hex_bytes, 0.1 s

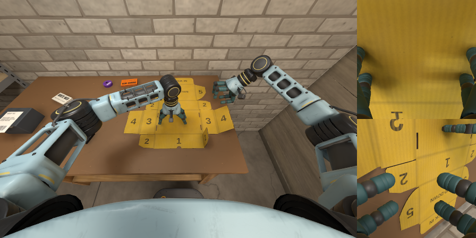R 190 439 431, -62 78 -1, -78 -62 0, 41, tips 19 -29 113, 19 28 112, -19 28 112, -19 -29 113. L -32 518 355, 0 100 1, -100 0 -1, 112, tips 19 65 131, 19 -67 130, -19 -67 131, -19 65 131. Base. Head 0 55. Camera 1402, 0 82 57, 100 0 0

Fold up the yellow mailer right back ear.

7D77A48A5800800800A238008008008008008008008008008008008007FF805801800800800000800800800800800800800800800800800800800800800800800
